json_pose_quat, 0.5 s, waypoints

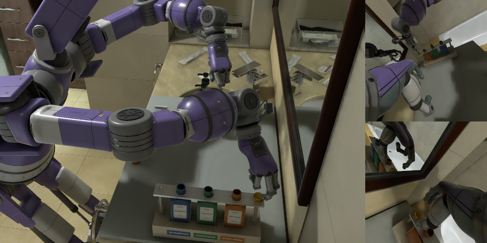R 667 -156 214, 1 1 -100, 51 -86 0, 50, tips 15 14 124, 23 80 125, 6 79 125, -10 40 66. L 519 204 277, 0 1 -100, -35 94 1, 32, tips 16 -15 109, 16 -79 109, 6 -44 74, -10 -40 66. Base. Camera 570 -843 921, -12 79 -60, 99 15 0
{"right": {"position": [0.667, -0.156, 0.214], "rotation": [0.002, -0.964, -0.265, -0.006], "gripper": 0.050, "thumb": [0.015, 0.014, 0.124], "index": [0.023, 0.080, 0.125], "middle": [0.006, 0.079, 0.125], "ring": [-0.010, 0.040, 0.066]}, "left": {"position": [0.519, 0.204, 0.277], "rotation": [0.002, 0.176, -0.984, -0.003], "gripper": 0.032, "thumb": [0.016, -0.015, 0.109], "index": [0.016, -0.079, 0.109], "middle": [0.006, -0.044, 0.074], "ring": [-0.010, -0.040, 0.066]}, "base": [0.000, 0.000, 0.000]}

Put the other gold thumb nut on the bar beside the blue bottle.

{"right": {"index": [0.024, 0.080, 0.125], "middle": [0.006, 0.080, 0.125]}, "left": {"index": [0.015, -0.079, 0.109], "ring": [-0.010, -0.040, 0.065]}, "base": [-0.015, 0.016, -0.140]}
